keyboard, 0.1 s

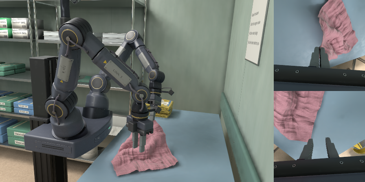R 20 432 827, -1 100 0, 64 0 -77, 31. L 92 417 1107, -9 93 -35, -40 -35 -85, 2. Base. Camera 1409, 1 24 97, 100 -3 0

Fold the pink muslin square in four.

R> d10 f1 w4 q1 L> d2 f2 w12 e1 z3
